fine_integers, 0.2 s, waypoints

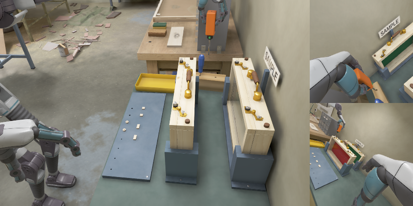R 620 -515 347, 25 15 -96, 84 46 29, 119, tips 21 -14 152, 30 130 154, 6 130 155. L 1015 312 375, 0 1 -100, -99 15 0, 36, tips 22 -30 153, 29 -86 154, 6 -87 154. Base. Camera 954 -828 783, -16 77 -62, 99 15 -6
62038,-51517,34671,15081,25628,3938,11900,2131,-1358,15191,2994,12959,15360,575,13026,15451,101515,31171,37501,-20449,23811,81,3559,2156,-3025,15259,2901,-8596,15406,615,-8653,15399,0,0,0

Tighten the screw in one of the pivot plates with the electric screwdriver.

61998,-51570,34668,15084,25623,3922,11900,2124,-1353,15192,2996,12954,15362,572,13022,15453,98242,29677,41301,-20322,24024,61,2080,2510,-6533,14082,2885,-6194,14684,672,-7364,14974,-1,-4,-1
